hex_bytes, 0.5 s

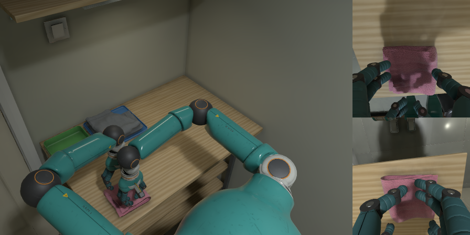R -119 947 595, 0 100 2, -79 1 -61, 12, tips 0 -15 146, 12 14 146, -12 14 147. L -172 942 670, 2 100 -3, 83 -1 55, 72, tips 0 45 146, 12 -44 147, -12 -44 147. Base. Camera 1820, 3 67 74, 100 -4 0

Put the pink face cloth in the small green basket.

89964E700800814764E7F8008008008008008008008008008008008008008008004DB80080D800800800800800800800800800800
